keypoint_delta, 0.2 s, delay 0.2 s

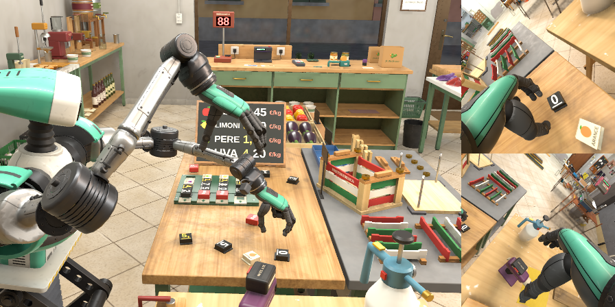R 6 313 895, 0 100 0, 100 0 -2, 96, tips 15 -12 123, 21 106 124, 4 106 125, -13 107 122, -28 104 102. L 144 691 1206, -1 100 0, -99 -1 14, 49, tips 15 -15 124, 24 -79 125, 6 -79 125, -10 -41 65, -22 -39 59. Base. Camera 775, 1 35 94, 100 -2 0

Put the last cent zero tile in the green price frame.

R500500500 L523516473498501501507499498t500500500i500500500r500500500l500500500 B500500500
